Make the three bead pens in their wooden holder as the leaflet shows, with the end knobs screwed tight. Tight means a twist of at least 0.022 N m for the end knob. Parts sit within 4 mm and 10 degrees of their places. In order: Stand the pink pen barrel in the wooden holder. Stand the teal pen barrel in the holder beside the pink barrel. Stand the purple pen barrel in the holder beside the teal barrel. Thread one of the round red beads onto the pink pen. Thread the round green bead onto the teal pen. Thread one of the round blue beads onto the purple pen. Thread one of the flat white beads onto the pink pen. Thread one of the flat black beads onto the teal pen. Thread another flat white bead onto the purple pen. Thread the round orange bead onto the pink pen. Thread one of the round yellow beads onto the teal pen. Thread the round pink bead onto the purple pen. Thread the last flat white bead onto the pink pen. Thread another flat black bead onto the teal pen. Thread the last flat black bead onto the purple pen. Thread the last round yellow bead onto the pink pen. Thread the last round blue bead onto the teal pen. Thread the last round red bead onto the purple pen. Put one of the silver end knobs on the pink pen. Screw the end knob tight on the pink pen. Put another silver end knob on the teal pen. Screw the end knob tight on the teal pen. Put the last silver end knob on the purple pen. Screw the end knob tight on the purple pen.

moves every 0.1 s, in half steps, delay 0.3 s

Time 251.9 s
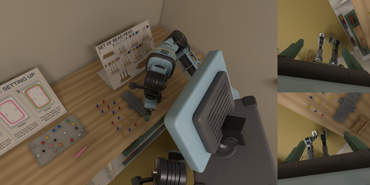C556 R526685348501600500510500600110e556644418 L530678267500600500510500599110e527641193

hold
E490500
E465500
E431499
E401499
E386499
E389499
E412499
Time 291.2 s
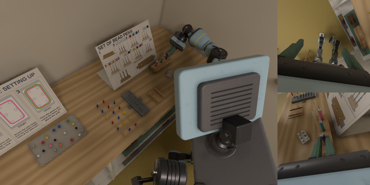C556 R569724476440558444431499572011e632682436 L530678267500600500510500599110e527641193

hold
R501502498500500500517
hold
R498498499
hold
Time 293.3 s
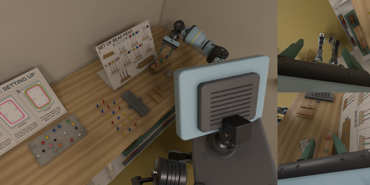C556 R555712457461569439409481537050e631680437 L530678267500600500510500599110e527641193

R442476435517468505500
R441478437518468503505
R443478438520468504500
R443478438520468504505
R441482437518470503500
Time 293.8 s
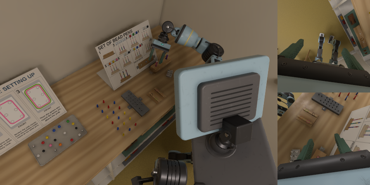C556 R539706440477579443403474504066e621676439 L530678267500600500510500599110e527641193

R441486437517470505506
R439490437517468505500
R439494437520468504505
R439498437520470504500e425480493 Le501500498
R439498437519470506505e424476489
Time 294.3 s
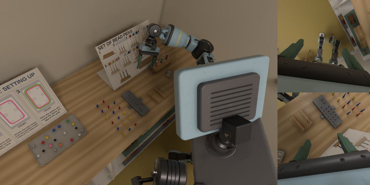C556 R524701424488587452408472474077e608673441 L530678267500600500510500599110e527641193

R439498437517468505500
R439502437518468503506
R437502436520470504500
R437500436519470506505
R439500439519468506500
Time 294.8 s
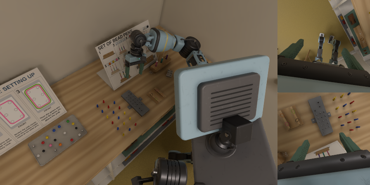C556 R508701407497594466421477443092e586668439 L530678267500600500510500599110e527641193

R439502439519468506505
R437502438520470504500e423478449
R437500438518470503505e422474440
R438498441517470505500
R443500444517472505503
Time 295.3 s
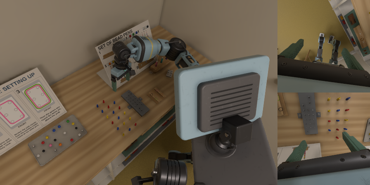C556 R489702388502599485446489417102e558662425 L530678267500600500510500599110e527641193

R454498456513478504500
R468500468510484503500
R484500485
R495500496501498502500
hold
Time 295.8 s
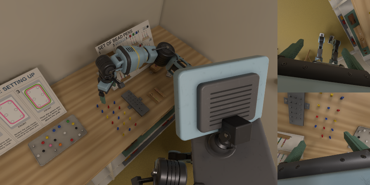C556 R476701375501600498466499406110e544658412 L530678267500600500510500599110e527641193

R500500500500500500500
hold
hold
B506503501
B515509502
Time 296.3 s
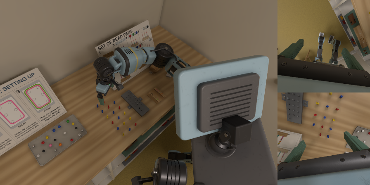C556 R475701373500600500468500405110e542658410 L530678267500600500510500599110e527641193

B526515503
B536520504
B544525504
B549528505
B553531506
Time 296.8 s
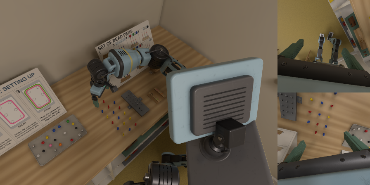C556 R466701369500600500468500405110e535658407 L523678263500600500509500600110e521641190

B555532506
B555531506
B553530506
B548527505
B541523504
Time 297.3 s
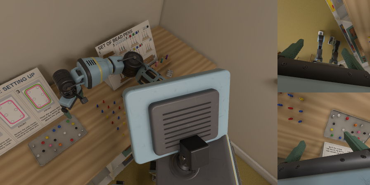C556 R434701352500600500470500405110e505658392 L493678247500600500507500600110e495641175

B532519504
B523513503
B513507502
hold
hold
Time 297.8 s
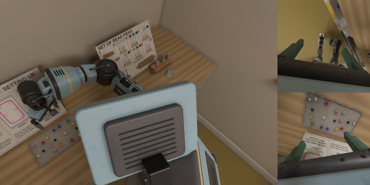C556 R409702338500600500472500404110e477658378 L469679234500600500506500600110e471641161

hold
hold
hold
hold
hold
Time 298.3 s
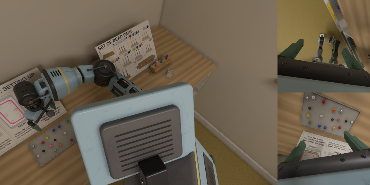C556 R408701337500600500472500404110e473658377 L468678234500600500505500600110e468641159

R496510494500484500492
R489522488500468500484
R486526485500462500500
R489526483500462500492
R489526483500462500500
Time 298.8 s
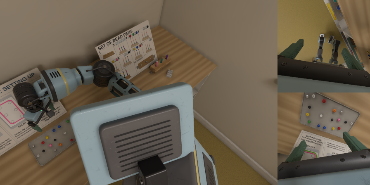C556 R406704336500600500484500401094e472659376 L468678234500600500505500600110e468641159

R488524485500462500492
R488524485500462500500
R488526485499462502492
R488526485500462500500
R488526485502462501492
